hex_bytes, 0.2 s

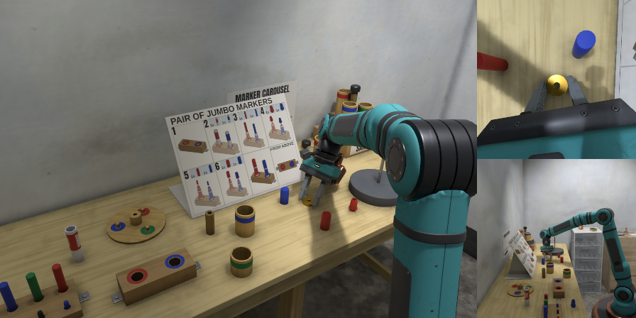R 219 668 947, -31 91 -29, -69 0 73, 41. Camera 1483, 0 49 87, 100 0 0

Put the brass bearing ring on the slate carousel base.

8238027B77E78017F4B7B
